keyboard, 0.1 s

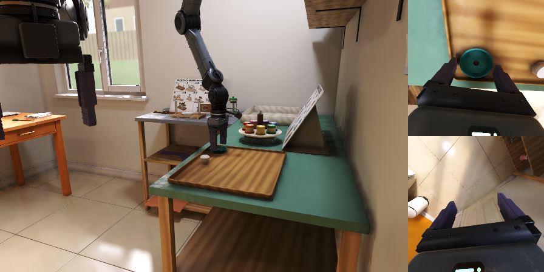R -205 67 340, 0 100 0, 76 0 65, 94. L 58 333 1119, 0 100 0, -48 0 -88, 84. Base. Camera 374, 0 26 97, 100 2 0

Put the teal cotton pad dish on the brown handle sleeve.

L> f2
